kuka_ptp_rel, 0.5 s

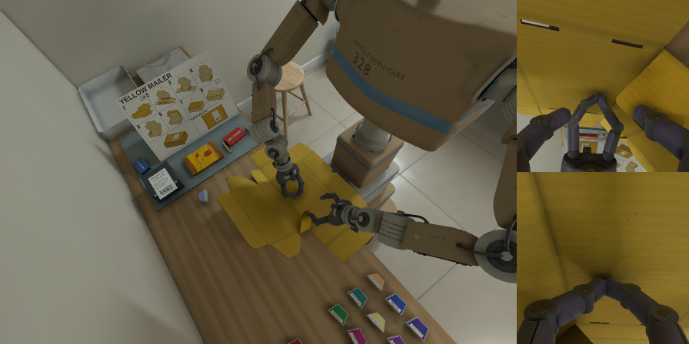R joints 51 12 -83 69 -50 -15 -51, 355 -13 18, 0 46 -89, -100 0 0, 0, tips 0 -4 144, 0 6 145. L joints 61 39 -108 99 -16 -6 -30, 341 83 74, 14 -67 -73, 96 27 -6, 58, tips 0 37 146, 0 -38 147. Torso joints 619. Base. Camera 615 285 950, -19 -44 -88, -81 57 -11

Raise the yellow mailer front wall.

R: PTP_REL {A1 0.02, A2 -0.08, A3 -0.01, A4 -0.20, A5 0.01, A6 0.10, A7 -0.07}
R: GRIP(0.3)
L: PTP_REL {A1 -2.97, A2 3.16, A3 -8.14, A4 25.61, A5 11.28, A6 -38.46, A7 -29.58}
L: GRIP(59.4)
L: SET_thumb({thumb_x 0.0, thumb_y 1.1, thumb_z -0.1})
